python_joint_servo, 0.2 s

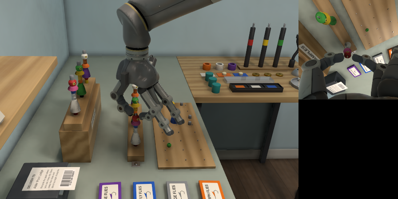R joints -58 53 -62 97 32 75 151, 612 153 118, 0 0 -100, -97 23 0, 21, tips 0 -24 158, 30 123 159, 0 21 160, -30 120 161. Torso joints 734. Camera 370 827 538, 26 -85 -45, -95 -30 2
arm.servo_j([-1.009, 0.928, -1.091, 1.696, 0.550, 1.309, 2.637])
arm.gripper.move(0.021)
arm.move_thumb(0.000, -0.024, 0.158)
arm.move_index(0.030, 0.123, 0.159)
arm.move_middle(0.000, 0.021, 0.160)
arm.move_ring(-0.030, 0.120, 0.161)
torso.move(0.734)

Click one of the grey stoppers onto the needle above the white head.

arm.servo_j([-1.012, 0.906, -1.104, 1.701, 0.527, 1.324, 2.630])
arm.move_index(0.030, 0.124, 0.158)
arm.move_middle(0.000, 0.020, 0.160)
arm.move_ring(-0.030, 0.125, 0.158)
